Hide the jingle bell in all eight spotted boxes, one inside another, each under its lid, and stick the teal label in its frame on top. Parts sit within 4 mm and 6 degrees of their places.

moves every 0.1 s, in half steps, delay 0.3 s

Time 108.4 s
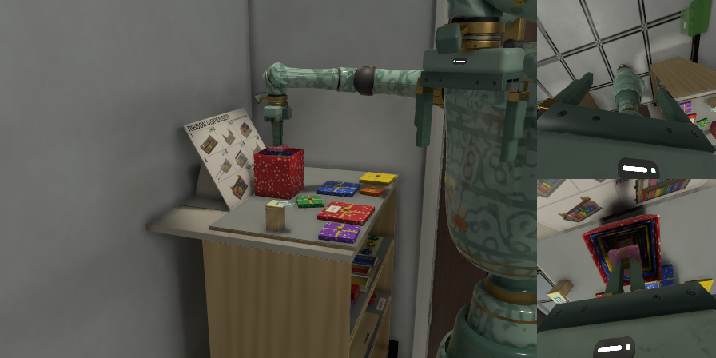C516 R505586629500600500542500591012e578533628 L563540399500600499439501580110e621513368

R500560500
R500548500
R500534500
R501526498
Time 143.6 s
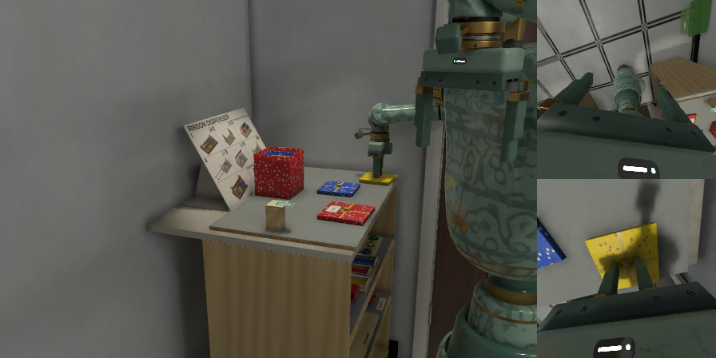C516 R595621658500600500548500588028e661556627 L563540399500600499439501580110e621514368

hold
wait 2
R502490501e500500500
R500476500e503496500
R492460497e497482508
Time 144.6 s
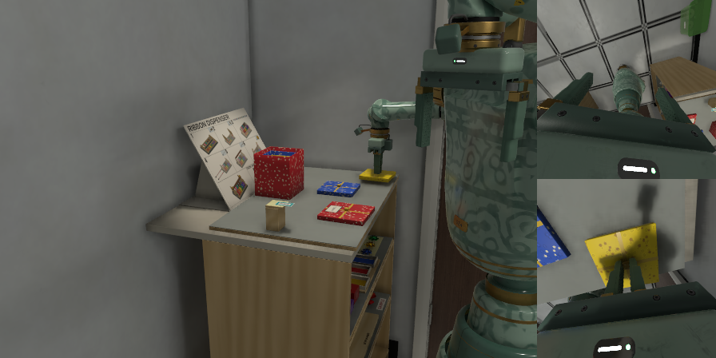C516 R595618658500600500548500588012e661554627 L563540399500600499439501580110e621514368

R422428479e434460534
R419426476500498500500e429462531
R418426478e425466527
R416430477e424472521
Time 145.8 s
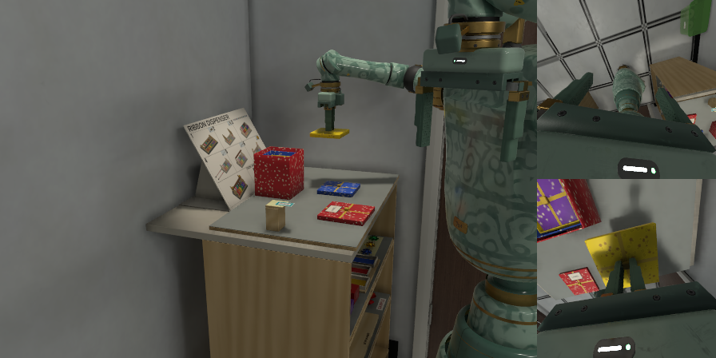C516 R547575644500600500546500589012e619534641 L563540399500600499439501580110e621514368

R394502469e401488467
R402506473503498502500
R409508476
R431516484502498501500
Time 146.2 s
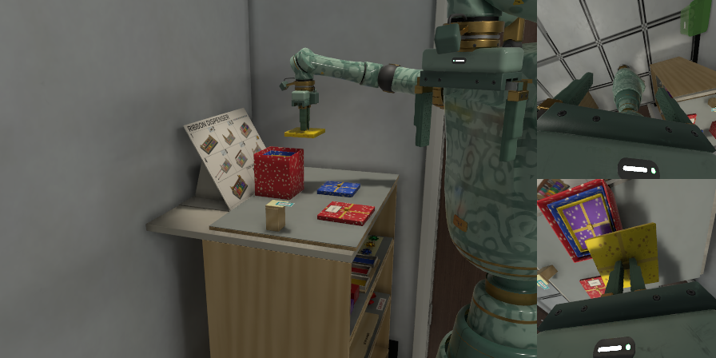C516 R528574638501600499544500590012e597532637 L563540399500600499439501580110e621513368

R456522491
R480524497
R493522499
R499514502
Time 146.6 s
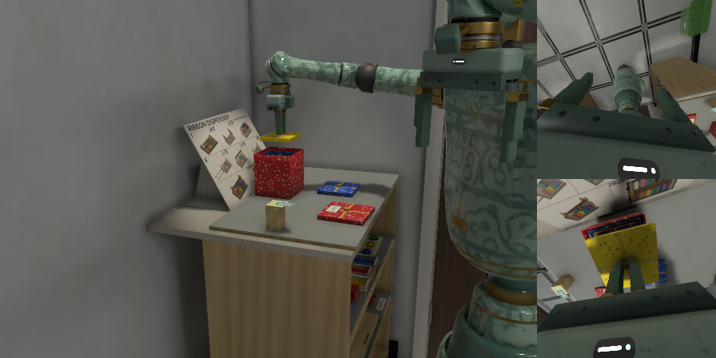C516 R508576632501600500543500590012e578531628 L563540399500600499439501580110e621514368

hold
hold
hold
R507504498
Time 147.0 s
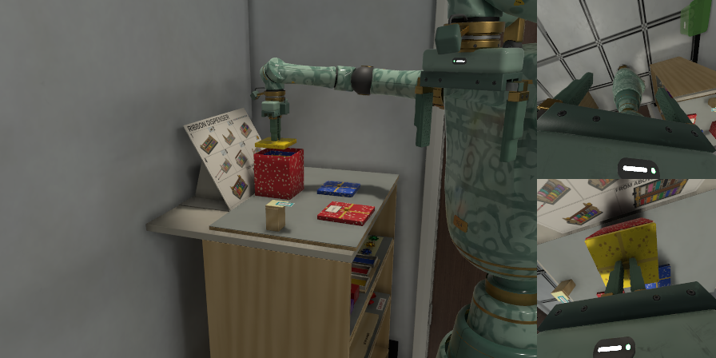C516 R503581631500600500543500590012e576533627 L563540399500600499439501580110e621514368

R511512493
R512520492
R511522493499500502500
R507522495
R504518498
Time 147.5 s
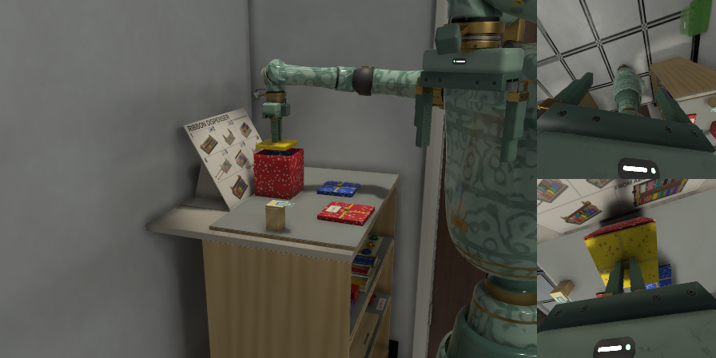C516 R504583630500600500543500590012e577533628 L563540399500600499439501580110e621514368

R500520500
R500522500
R500524500
R500526500502500501500
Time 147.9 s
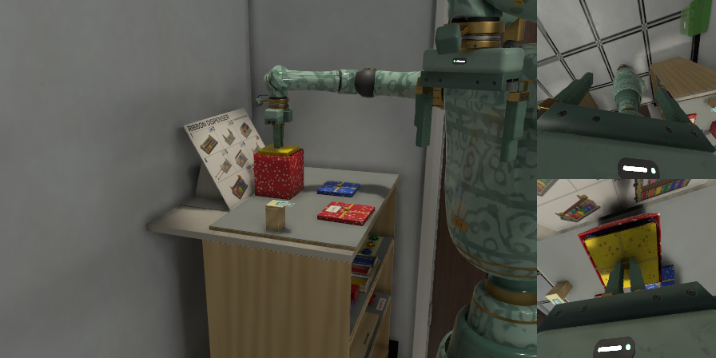C516 R506587629499600500543500590012e579535629 L563540399500600499439501580110e621514368

R500524500
R503518500
R503512500
R502504501
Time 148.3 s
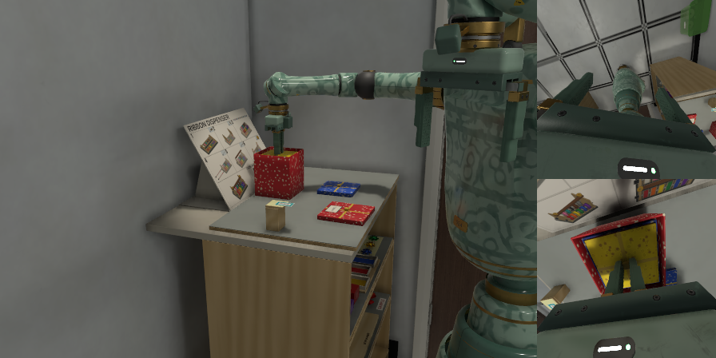C516 R506593629499600500543500590012e579537629 L563540399500600499439501580110e621514368

hold
hold
R502500501500500500510
R502500501500500500508
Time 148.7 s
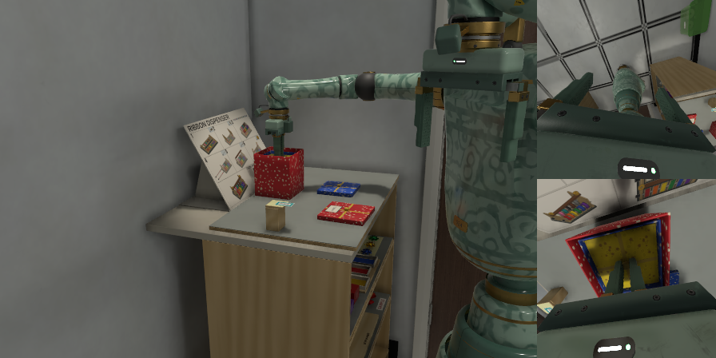C516 R506596629499600500543500590012e579538629 L563540399500600499439501580110e621514368

hold
hold
R500492500
R500484500
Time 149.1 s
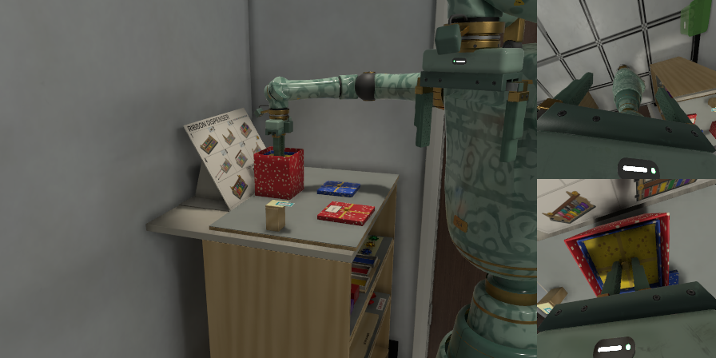C516 R506596629499600500543500590020e579538629 L563540399500600499439501580110e621514368

R503472500
R506458499
R518454499
R537464499
R561476500
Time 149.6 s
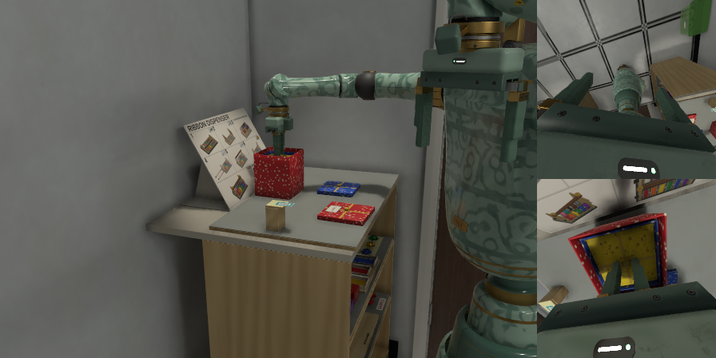C516 R506594629499600500543500590020e580537629 L563540399500600499439501580110e621514368

R583482502498498499500
R592488500498498499508
R590498500
R582518499
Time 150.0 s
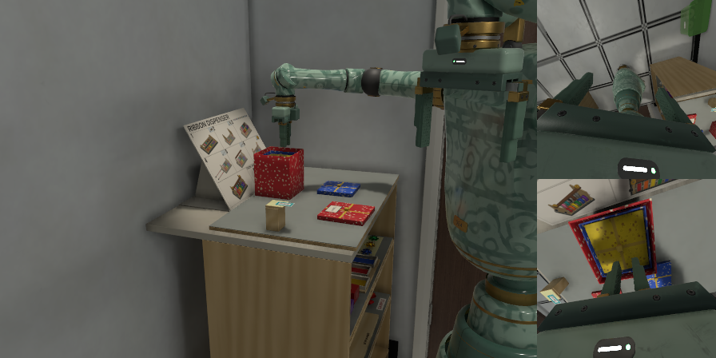C516 R513585629499600501543500590020e587535633 L563540399500600499439501580110e621514368

R577542500500498497500
R577560500
R578568498
R578570498498498499500
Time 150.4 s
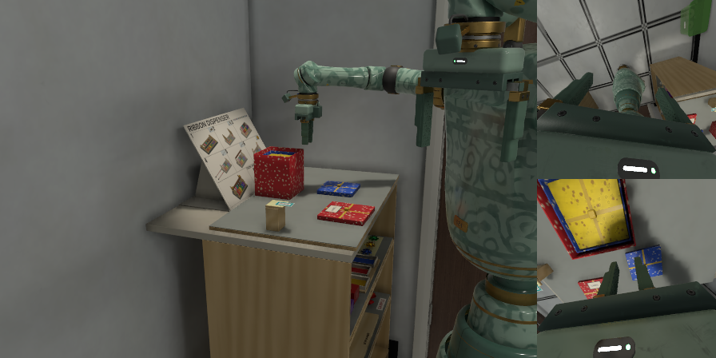C516 R531585629499600500542500591028e604534639 L563540399500600499439501580110e621514368

R574572500e560502502
R558570501
R537562499
R521550499
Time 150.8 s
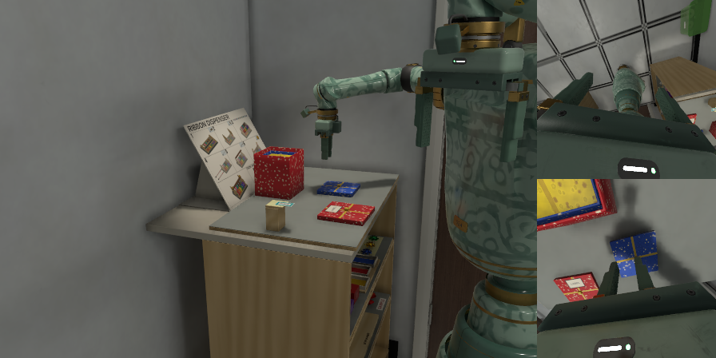C516 R545597629500600501541499591028e619533641 L563540399500600499439501580110e621514368

R508536499
R502520501
hold
hold
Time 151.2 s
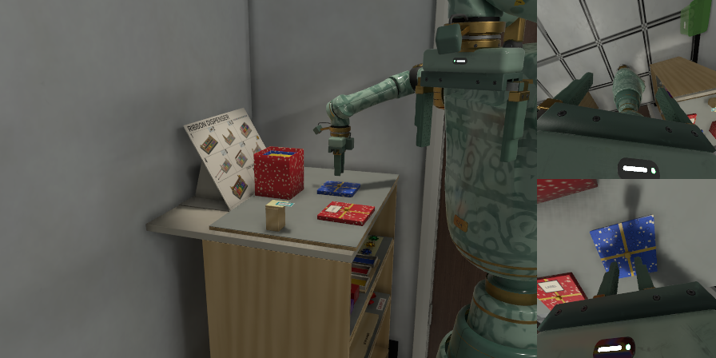C516 R556612629500600500540500592028e625533641 L563540399500600499439501580110e621514368

hold
hold
R500506500
R499514502
R499524502
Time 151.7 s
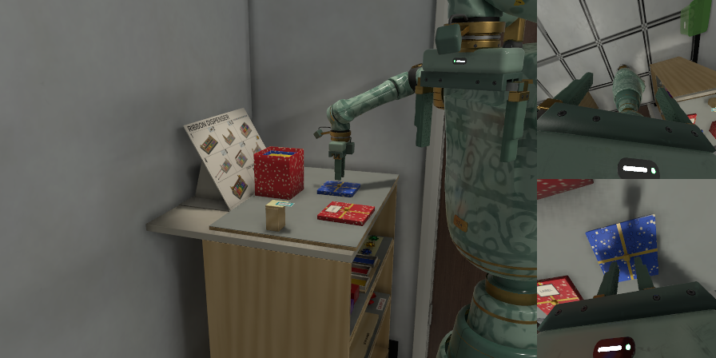C516 R557615630500600500540500592028e624533641 L563540399500600499439501580110e621514368

R499530502
R500526500
R500518500
hold
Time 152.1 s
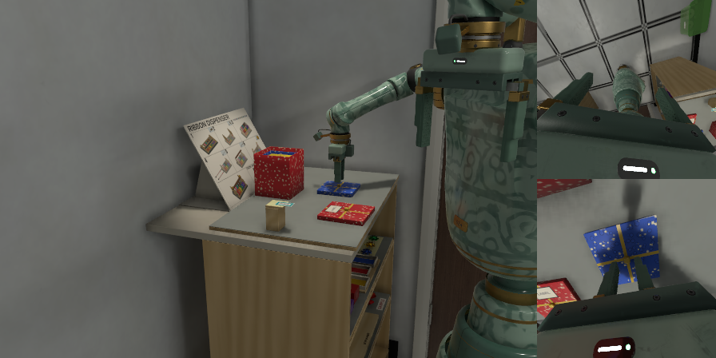C516 R556617630500600500540500592028e623534641 L563540399500600499439501580110e621514368

R502502501
hold
R500500500500500500472
hold
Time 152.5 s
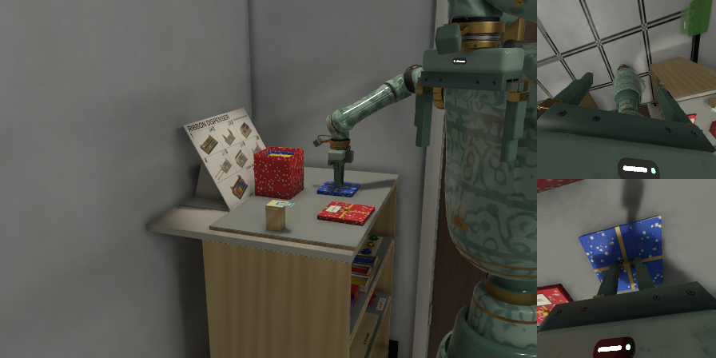C516 R556622630500600500540500592028e621534641 L563540399500600499439501580110e621514368

hold
hold
hold
hold
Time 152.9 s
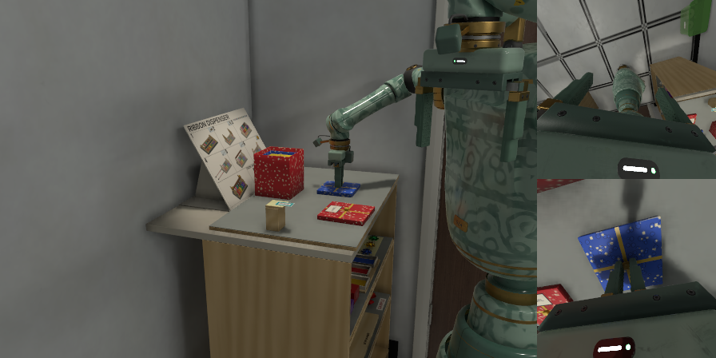C516 R556622630500600500540500592012e621534641 L563540399500600499439501580110e621514368

R502490501
R500476500
R497454500
R493434499
R483416499e510502500
R474404500
R469396501
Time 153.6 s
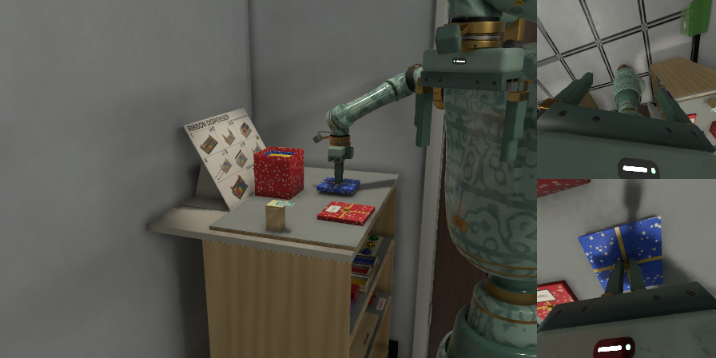C516 R556619630500600500540500592012e623533641 L563540399500600499439501580110e621514368

R469396501
R469404501
R469420501
R458442502
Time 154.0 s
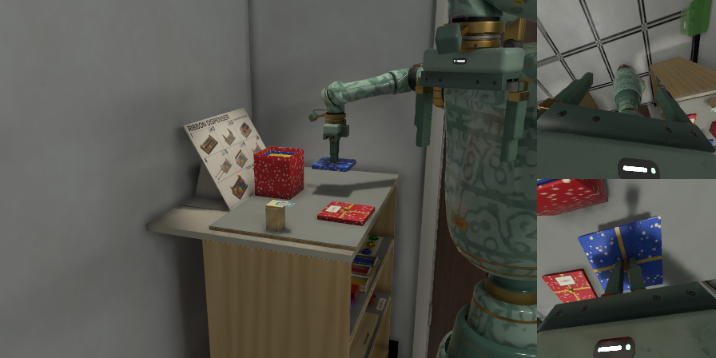C516 R551597630500600500540500592012e623533641 L563540399500600499439501580110e621514368

R442462502500502500500
R419476502
R403482502
R393488502502502501500
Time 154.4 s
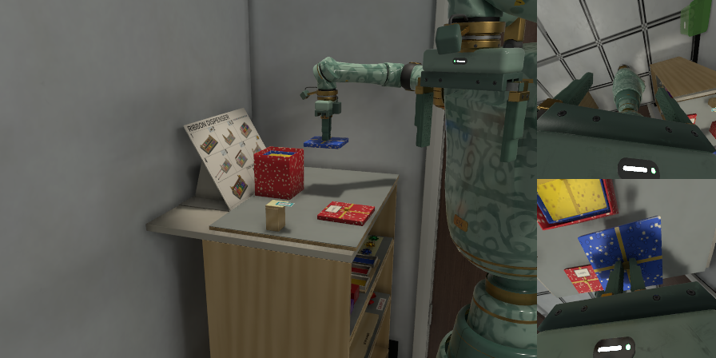C516 R544580630500600500540500592012e616532641 L563540399500600499439501580110e621514368

R391492502
R396498502502502501500e401498457
R406506502
R429514502
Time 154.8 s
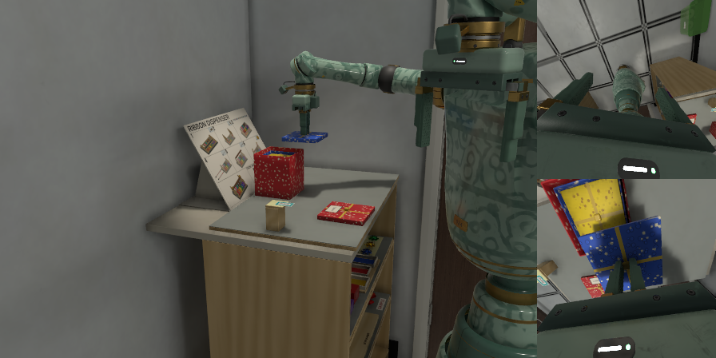C516 R525576631501600499542500591012e596534637 L563540399500600499439501580110e621514368

R453522501
R478524503
R492522501
R499514502
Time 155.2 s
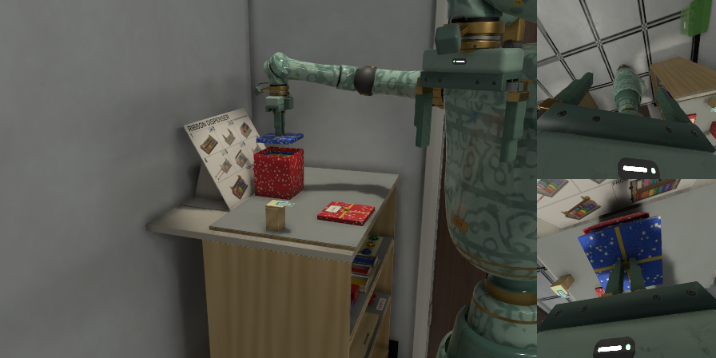C516 R505578630501600499542500591012e577534628 L563540399500600499439501580110e621514368

hold
hold
hold
R508502496500502500500
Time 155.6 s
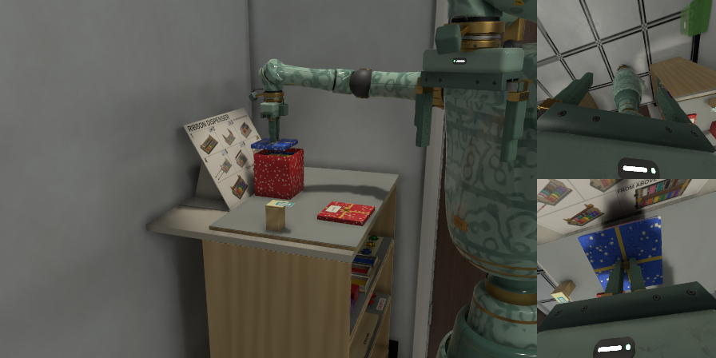C516 R502582631500600500542500591012e575535626 L563540399500600499439501580110e621514368

R513506493
R517510491
R516512492
R512512494
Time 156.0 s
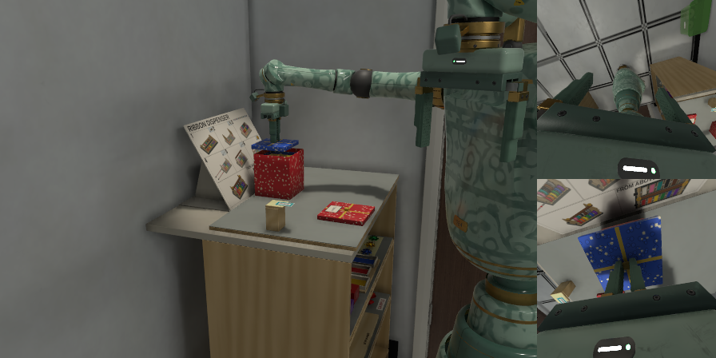C516 R503583630500600500543500590012e575535626 L563540399500600499439501580110e621514368

R505510497
R502512501
R499518502
R500522500500500503500
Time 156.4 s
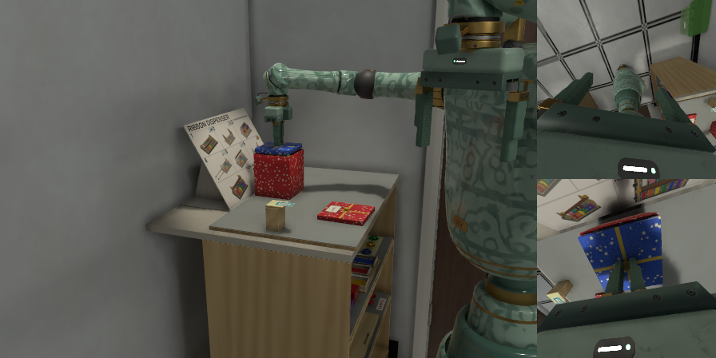C516 R506585629500600500543500590012e579536628 L563540399500600499439501580110e621514368

R500522500
R502520501
R501516498
R501510498
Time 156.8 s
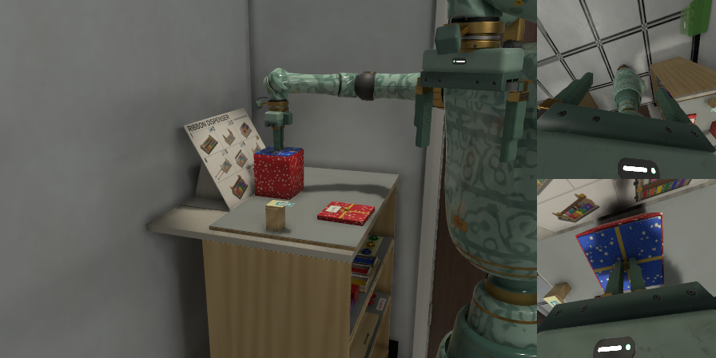C516 R506589629500600500543500590012e579537629 L563540399500600499439501580110e621514368

hold
hold
R500500500500500500510
R500500500500500500508
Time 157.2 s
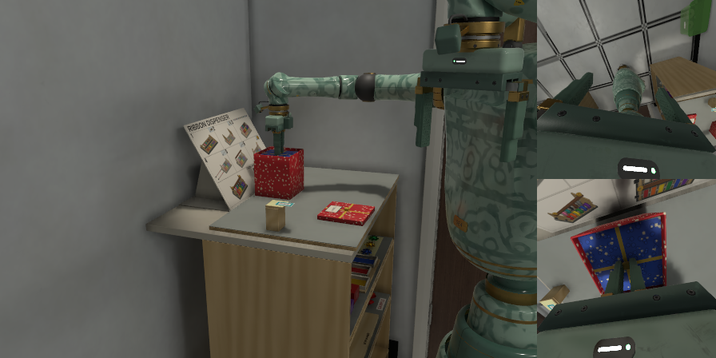C516 R506593629499600500543500590012e579539629 L563540399500600499439501580110e621514368

hold
hold
R503494500
R503484500
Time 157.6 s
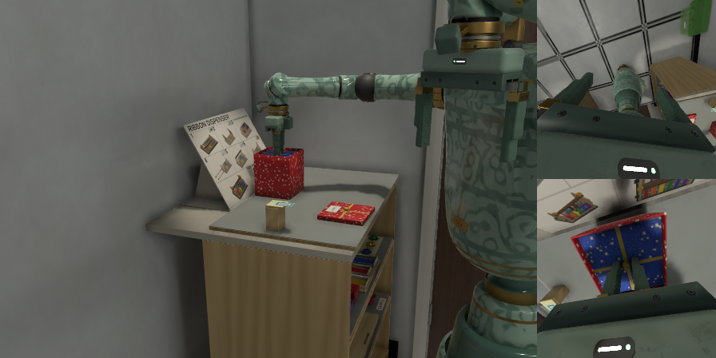C516 R506593629499600500543500590020e579539629 L563540399500600499439501580110e621514368

R502470497
R506460492
R518460481
R531470464
R548482443500502500508
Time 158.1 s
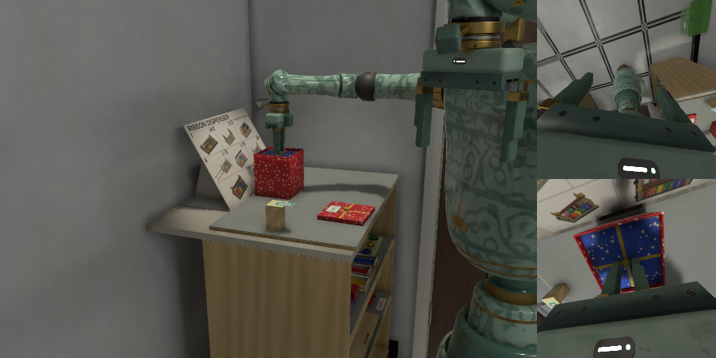C516 R506590629499600500543500590020e580538629 L563540399500600499439501580110e621514368

R561488426
R569498417
R570512415
R569526414498500496500
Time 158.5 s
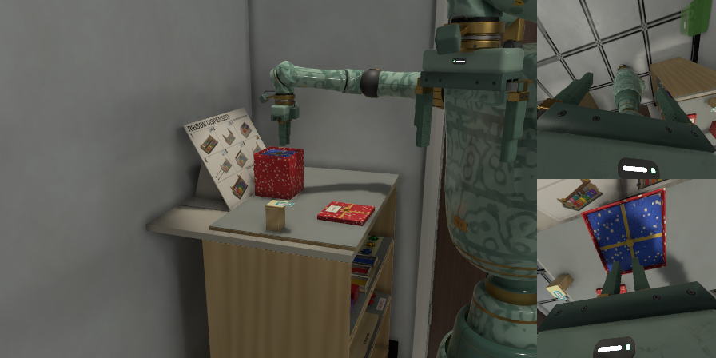C516 R512583621499600501543500590024e585536632 L563540399500600499439501580110e621514368

R567538416
R566546417
R566550420
R565552421498502499500
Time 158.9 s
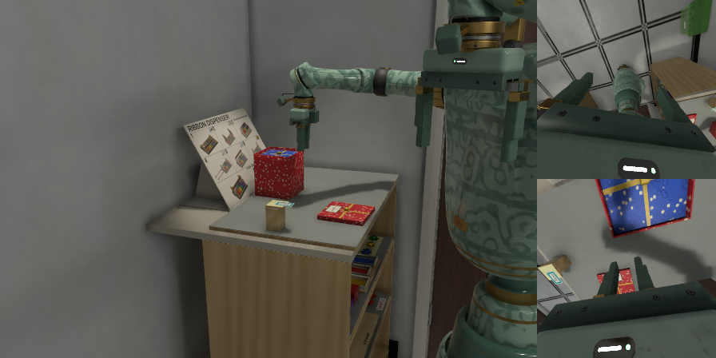C516 R525584606498600501544500590028e592535635 L563540399500600499439501580110e621514368

R564556420
R561556423
R556554430
R544554445
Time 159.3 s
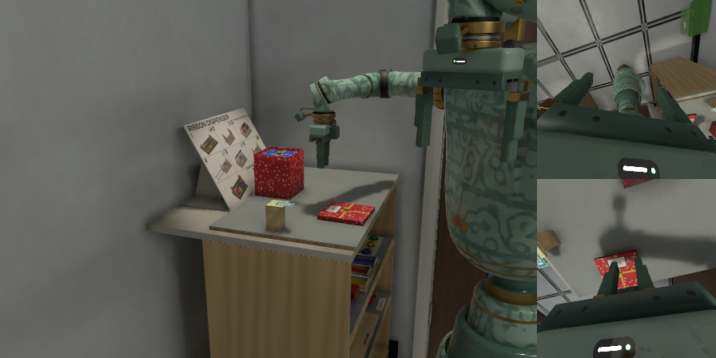C516 R540595587500600501544499590028e594537636 L563540399500600499439501580110e621514368

R530554465
R517546482
R506534492
R501520498
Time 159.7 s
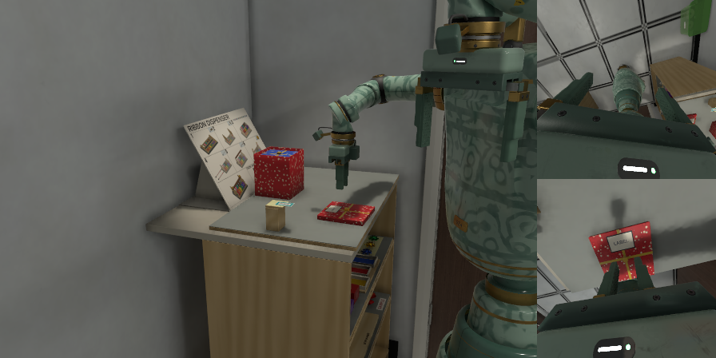C516 R552607573500600501545499590028e590541634 L563540399500600499439501580110e621514368

R500508500
hold
hold
R503506500
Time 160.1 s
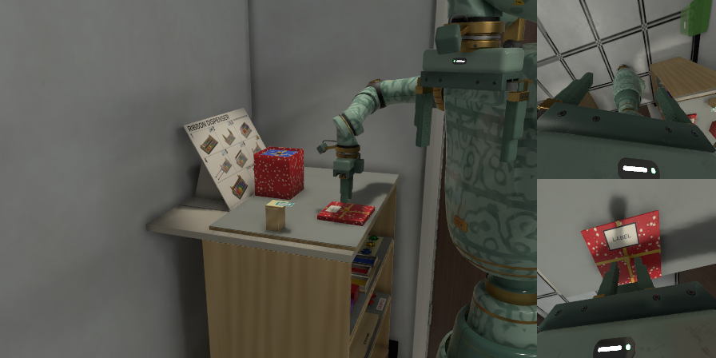C516 R554615570500600500545500589028e588544633 L563540399500600499439501580110e621514368

R503514500
R503524500
R500528500e494502498
R500524500
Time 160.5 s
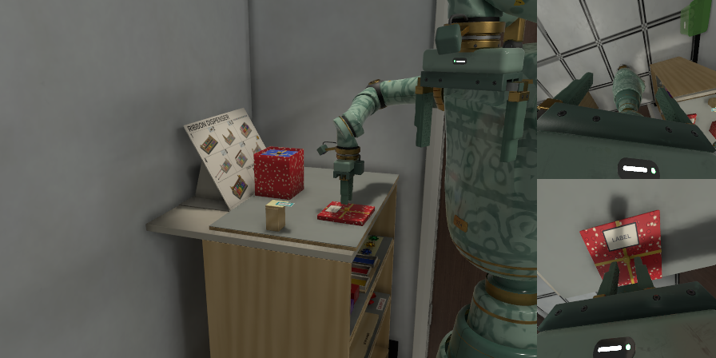C516 R554616570500600500545500590028e588545633 L563540399500600499439501580110e621514368

R500516500
hold
R502502501
hold
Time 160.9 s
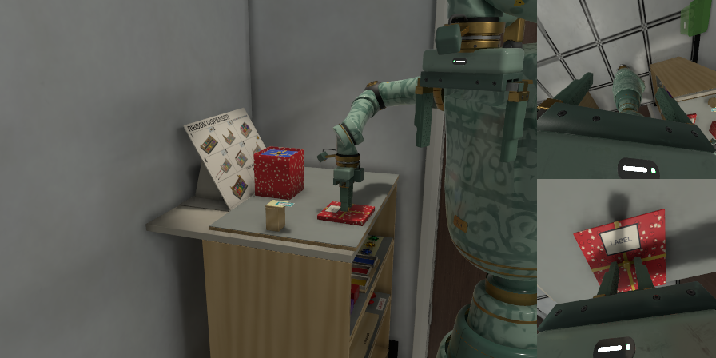C516 R554621570500600500544500590028e587546632 L563540399500600499439501580110e621514368

R500500500500500500472
hold
hold
hold
hold
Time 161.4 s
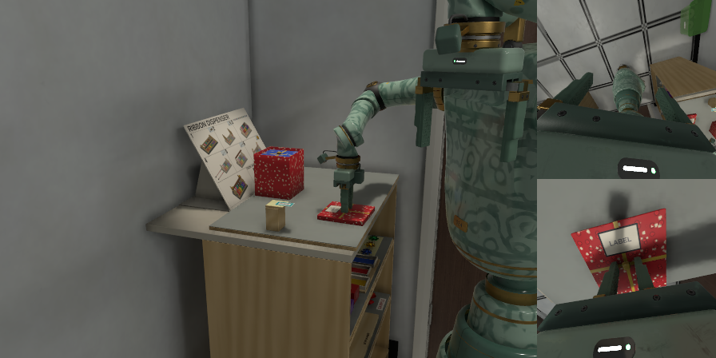C516 R554622570500600500545500590017e587546632 L563540399500600499439501580110e621514368

hold
R500488500
R499476502
R495458506
R488440516
R475426531
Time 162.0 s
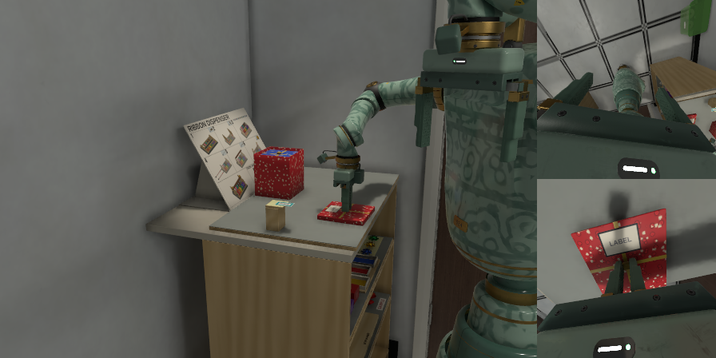C516 R554621570500600500544500590012e587546632 L563540399500600499439501580110e621514368

R464420545
R456418552
R454416555
R451414558
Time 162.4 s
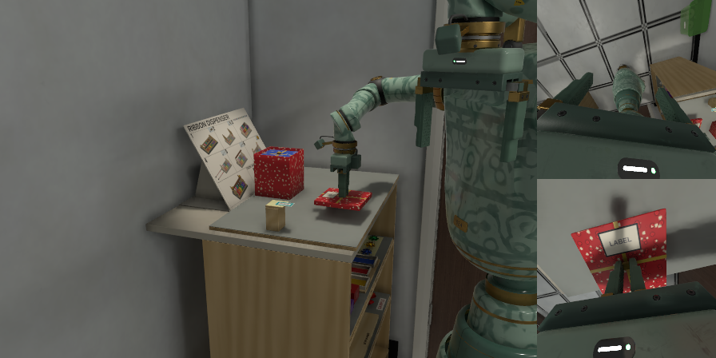C516 R551609574500600500544500590012e590541634 L563540399500600499439501580110e621514368

R451416558
R452422557
R452430557502498501500
R450450560
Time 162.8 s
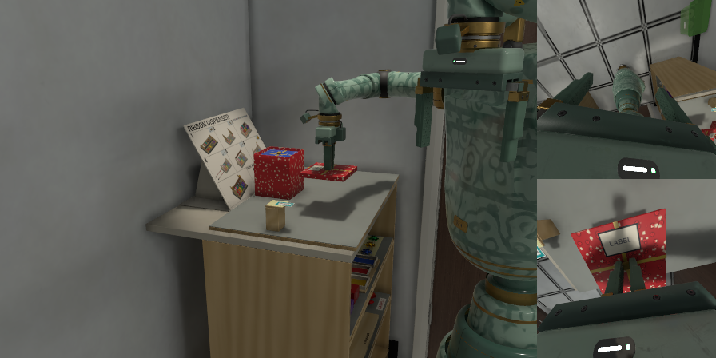C516 R541592585500600500544500590012e594536636 L563540399500600499439501580110e621514368

R446470564
R437484573500500500500
R430492582
R427500585
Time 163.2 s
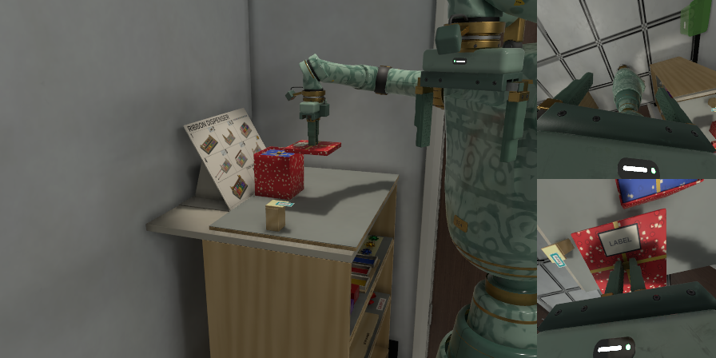C516 R530577598500600500544500590012e592534635 L563540399500600499439501580110e621514368

R427504585
R431506580
R437510573
R454520555
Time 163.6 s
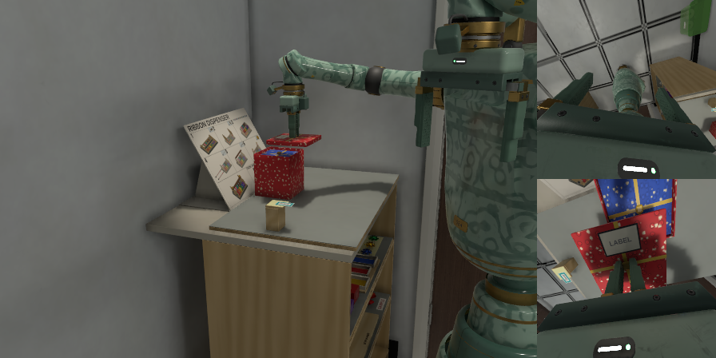C516 R518575612501600499543501590012e585534632 L563540399500600499439501580110e621514368

R469528536
R484528520
R494524508
R499516502502498501500
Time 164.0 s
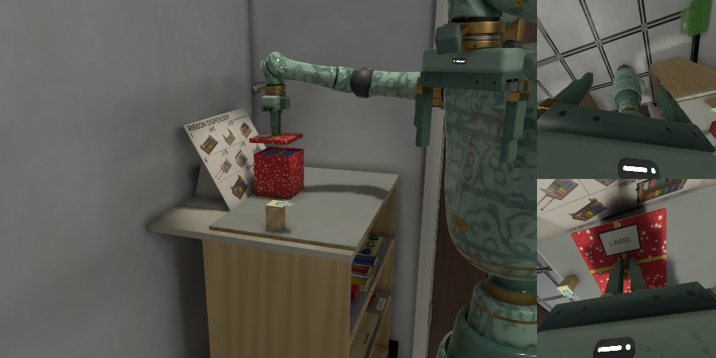C516 R504577628501600499543501590012e575535626 L563540399500600499439501580110e621514368

hold
hold
hold
R508502496
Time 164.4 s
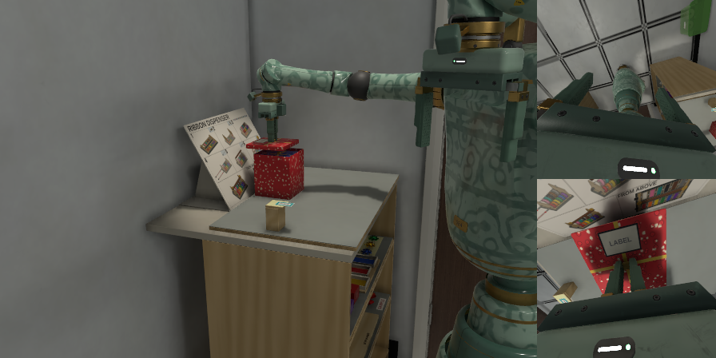C516 R501582631500600500543500590012e573537624 L563540399500600499439501580110e621514368

R516504492
R524508489
R526510487500502500500
R517510491
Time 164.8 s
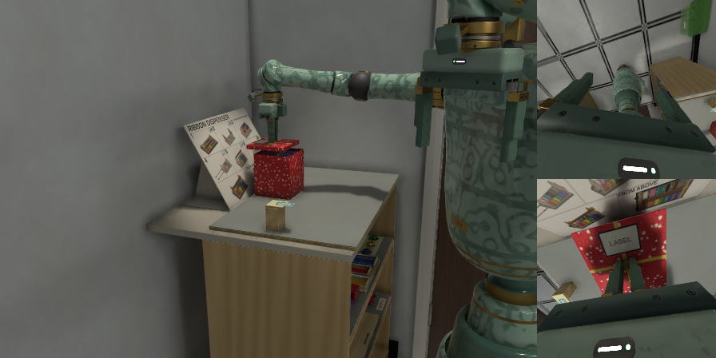C516 R501583631500600500543500590012e573537625 L563540399500600499439501580110e621514368

R508510496500500500500
R503512500
R502514501
R500516500
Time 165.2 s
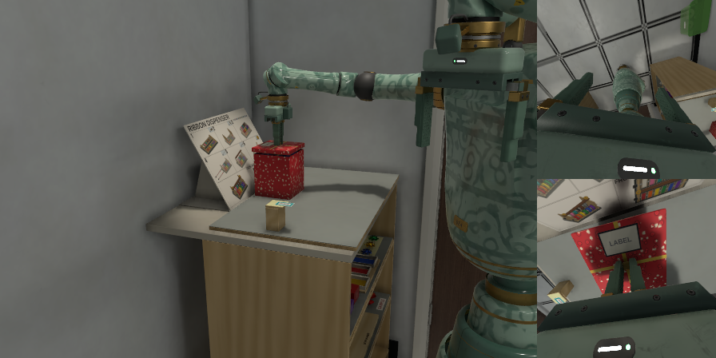C516 R506585629500600500543500590012e578538628 L563540399500600499439501580110e621514368

R501516498
R501510498
hold
hold
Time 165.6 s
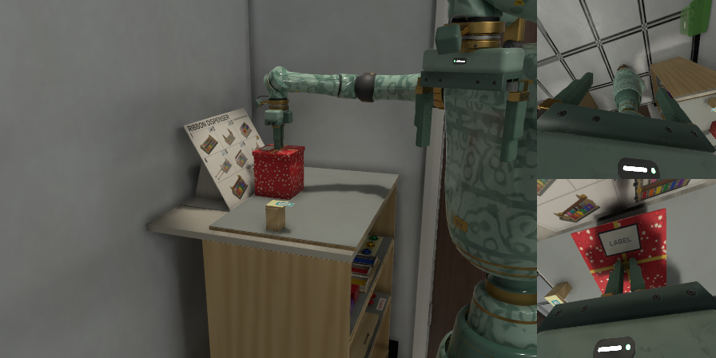C516 R506588629500600500543500590012e579539628 L563540399500600499439501580110e621514368

R500500500500500500510
R500500500500500500508
hold
hold
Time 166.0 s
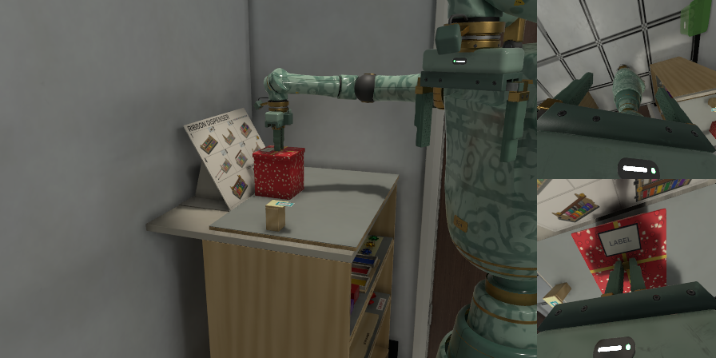C516 R506589629500600500543500590012e579539628 L563540399500600499439501580110e621514368

R502494501
R502484501
R502472497
R502462491
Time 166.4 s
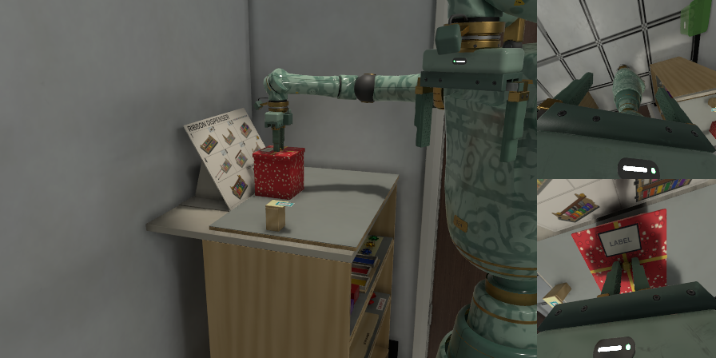C516 R506589629500600500543500590020e579539628 L563540399500600499439501580110e621514368

R502464478
R502472458e500484500
R504484437500500500522
R506490415
